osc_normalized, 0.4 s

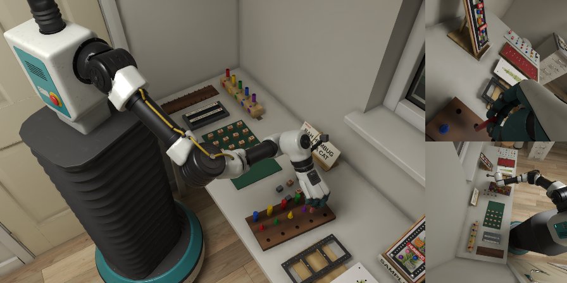R 246 -703 876, 0 -1 -100, -37 -93 0, 1, tips 15 38 123, 24 56 126, 6 53 125, -9 40 62, -20 38 54. Base. Camera -401 -863 1850, 51 45 -74, 60 -80 -7

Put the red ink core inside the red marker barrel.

[0.460, 0.385, 0.183, -0.012, -0.008, 0.489, 1.00, 0.000, 0.000, 0.000, 0.000, 0.000, 0.000, 0.000, 0.000, 0.000, 0.000, 0.000, 0.000, 0.000, 0.000, 0.000, 0.000, 0.000, 0.000]
